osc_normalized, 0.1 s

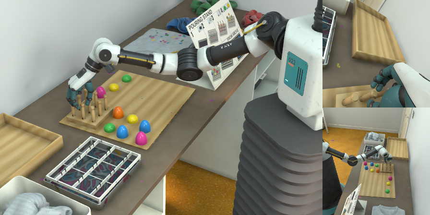R 573 -546 95, 0 0 -100, 100 5 0, 23, tips 15 28 124, 23 66 125, 6 66 125, -10 40 66, -21 39 60. Base. Camera 921 855 1025, -36 -75 -56, -90 43 0

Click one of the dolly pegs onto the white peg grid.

[0.002, -0.006, -0.008, 0.000, 0.000, 0.000, 0.51, 0.000, 0.000, 0.000, 0.000, 0.000, 0.000, 0.000, 0.000, 0.000, 0.000, 0.000, 0.000, 0.000, 0.000, 0.000, 0.000, 0.000, 0.000]
